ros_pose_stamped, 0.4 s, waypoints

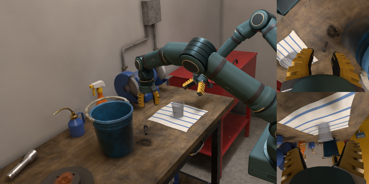R 605 -169 112, 27 76 -59, -94 33 0, 81. L 640 165 186, -1 0 -100, 68 73 -1, 44. Camera -59 1040 758, 60 -69 -41, -78 -61 -11
right_pose: {position: {x: 0.6049, y: -0.1692, z: 0.1117}, orientation: {x: -0.517, y: 0.726, z: 0.262, w: 0.370}}
right_gripper: {position: 0.0811}
left_pose: {position: {x: 0.6403, y: 0.1651, z: 0.1864}, orientation: {x: -0.365, y: -0.931, z: 0.003, w: 0.006}}
left_gripper: {position: 0.0436}

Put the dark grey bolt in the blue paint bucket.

right_pose: {position: {x: 0.6051, y: -0.1692, z: 0.1115}, orientation: {x: -0.517, y: 0.726, z: 0.262, w: 0.370}}
right_gripper: {position: 0.0806}
left_pose: {position: {x: 0.6982, y: 0.1441, z: 0.0787}, orientation: {x: -0.444, y: -0.896, z: 0.001, w: 0.000}}
left_gripper: {position: 0.0422}
